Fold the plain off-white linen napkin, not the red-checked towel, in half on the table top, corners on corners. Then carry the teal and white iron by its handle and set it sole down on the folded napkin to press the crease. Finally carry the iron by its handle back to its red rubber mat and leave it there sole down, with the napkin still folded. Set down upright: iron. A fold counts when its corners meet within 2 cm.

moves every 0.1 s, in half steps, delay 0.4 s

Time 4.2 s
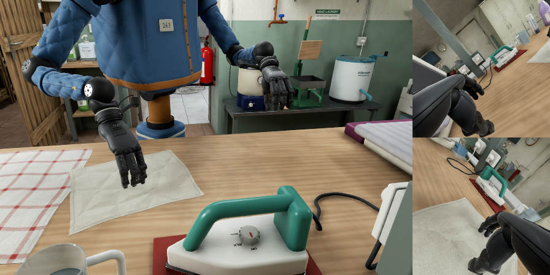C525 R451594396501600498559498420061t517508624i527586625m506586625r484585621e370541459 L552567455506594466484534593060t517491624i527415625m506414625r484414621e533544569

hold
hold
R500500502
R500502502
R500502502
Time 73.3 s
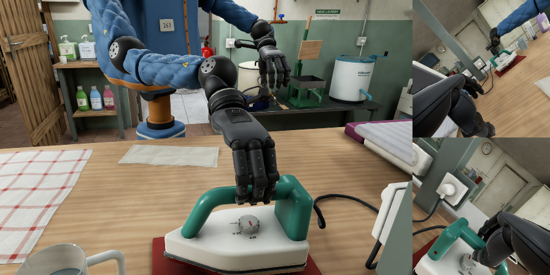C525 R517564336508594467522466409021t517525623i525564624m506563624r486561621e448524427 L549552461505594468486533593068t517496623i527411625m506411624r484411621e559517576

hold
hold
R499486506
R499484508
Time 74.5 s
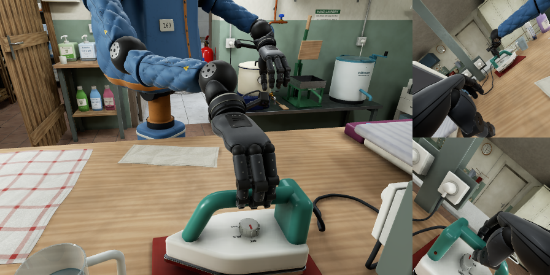C525 R518565336508594467522466409021t517525623i525564624m506563624r486561621e449524428 L549552461505594468486533593068t517496623i527411625m506411624r484411621e559517576

R500500504
R498498506t504535486i499482493m500492497r500494497
R497498508
hold
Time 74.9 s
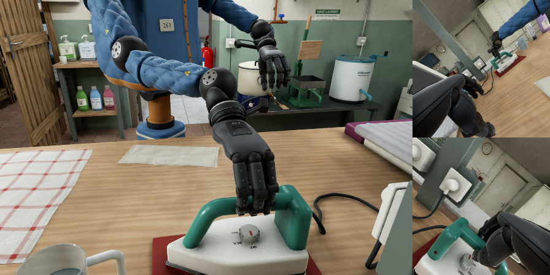C525 R518569336508594467522466409021t517526623i525564624m506563624r486561621e450524428 L549552461505594468486533593068t517496623i527411625m506411624r484411621e559517576

hold
R498488506500500500500
hold
R498490506
hold
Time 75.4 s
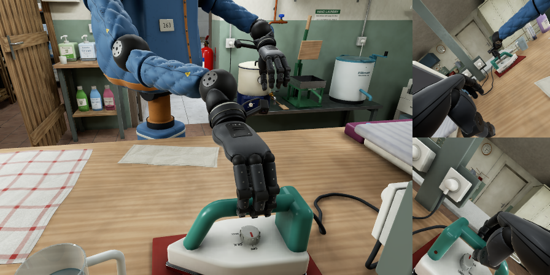C525 R518569335509594466522465409021t517526623i525565625m506563625r486562621e450523428 L549552461505594468486533593068t517496623i527411625m506411624r484411621e559517576

R498488506
hold
hold
hold
Rt504533488i499482494r500495498
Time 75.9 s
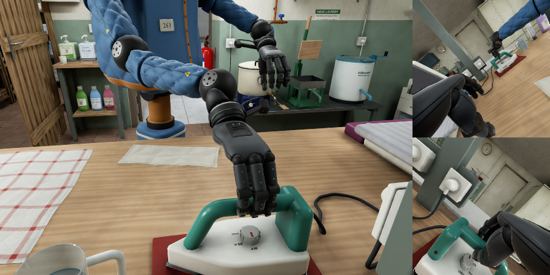C525 R518569335509594466522465409021t517526623i525565624m506563625r486561621e450523428 L549552461505594468486533593068t517496623i527411625m506411624r484411621e559517576

R498494506t502516496i499491498m500496499r500498499
Rt500499500i500501500m500500501r500501500
Rm500501500
Rt500499499i500501499m500501499r500501500
R497500508t500498500i500501500m500501499r500502500
Rt500497500i500503500m500503499r500503500
Rt500493500i501509500m500510499r499512500
Rt500489500i501515499m500516499r499514500
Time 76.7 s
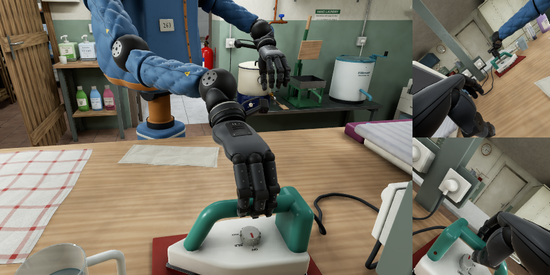C525 R518568335509594466522465409025t517524624i525567625m506565626r486563621e450523428 L549552461505594468486533593068t517496623i527411625m506411624r484411621e559517576

Ri501512500m500513500r499513500
Rt500495500i500505500m500506500
hold
Ri500498500m500499500
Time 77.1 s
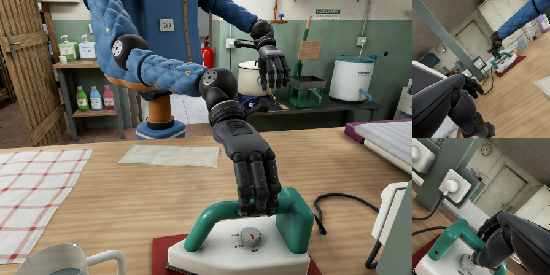C525 R518568336509594466522465409033t517521623i526571625m506570624r486568621e450523428 L549552461505594468486533593068t517496623i527411625m506411624r484411621e559517576

R497490508
R495484512
R493466517
R492446525
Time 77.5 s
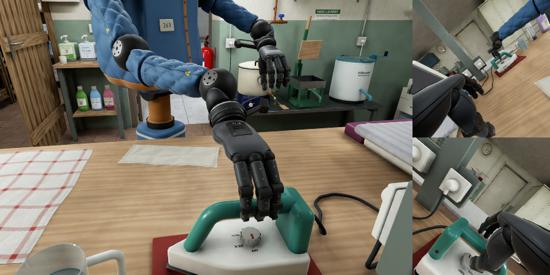C525 R518569336509594466522465409053t517512623i527582625m506582624r484580621e450523428 L549552461505594468486533593068t517496623i527411625m506411624r484411621e559517576

R489432533
R485426539
R478426544
R474426550
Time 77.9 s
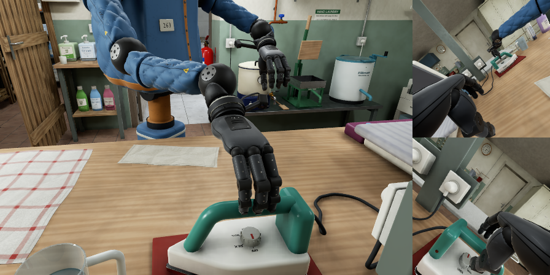C525 R517565338509594466522465409052t517512623i527581625m506581624r484581621e448526428 L549552461505594468486533593068t517496623i527411625m506411624r484411621e559517576

R476430550
R476438546
R481452537
R488466525
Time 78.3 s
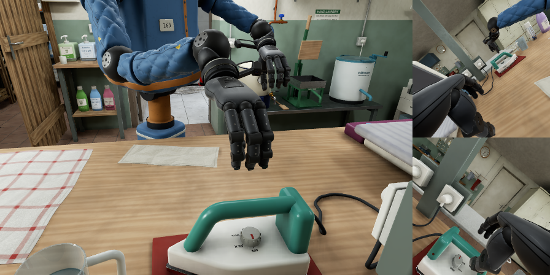C525 R514550345509594466522465409052t517512623i527581625m506581624r484581621e441531429 L549552461505594468486533593068t517496623i527411625m506411624r484411621e559517576

R493480513
hold
R498496502
hold
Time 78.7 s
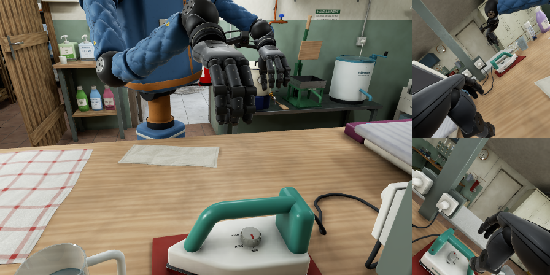C525 R509537355509594466522465409052t517512623i527581625m506581624r484581621e437534430 L549552461505594468486533593068t517496623i527411625m506411624r484411621e559517576

hold
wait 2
R500500502
hold
hold
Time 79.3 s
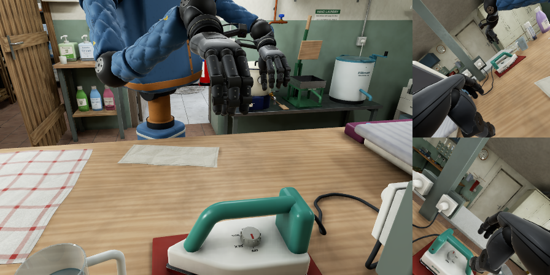C525 R508535356509594466522465409052t517512623i527581625m506581624r484581621e437534430 L549552461505594468486533593068t517496623i527411625m506411624r484411621e559517576

hold
hold
hold
hold
hold
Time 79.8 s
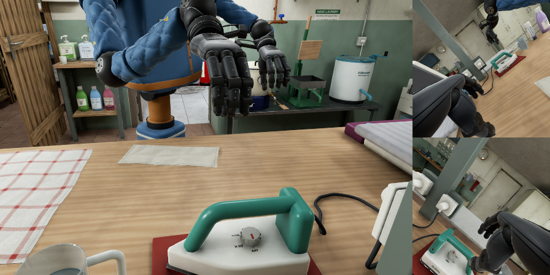C525 R508536356509594466522465409052t517512623i527581625m506581624r484581621e437534430 L549552461505594468486533593068t517496623i527411625m506411624r484411621e559517576

hold
hold
hold
hold
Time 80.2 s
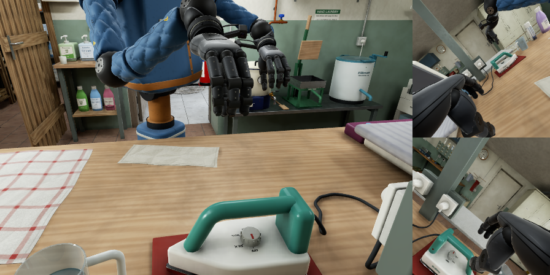C525 R508536356509594466522465409052t517512623i527581625m506581624r484581621e437534430 L549552461505594468486533593068t517496623i527411625m506411624r484411621e559517576

hold
hold
hold
hold
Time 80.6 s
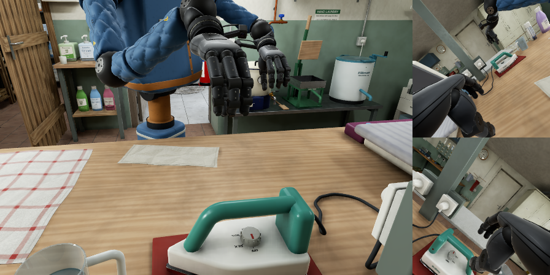C525 R508536356509594466522465409052t517512623i527581625m506581624r484581621e437534430 L549552461505594468486533593068t517496623i527411625m506411624r484411621e559517576

done
